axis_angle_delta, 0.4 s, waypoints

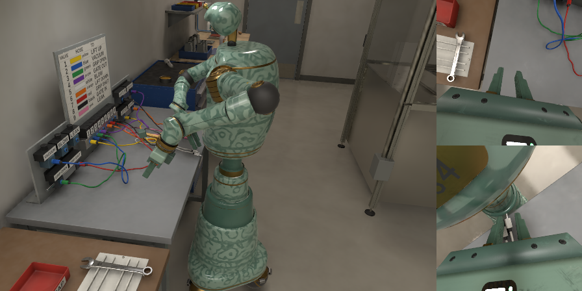R 178 7 64, -47 20 -86, 40 91 -1, 25. L 257 481 204, 50 0 -87, 0 -100 0, 26. Base. Camera -81 1394 827, 10 -88 -47, -99 -14 5

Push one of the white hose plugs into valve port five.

right position: -1.2 -0.4 -4.3; rotation: 0.00 -0.19 0.98 3.0
left position: 0.0 0.0 0.0
base: 0.0 0.0 0.0
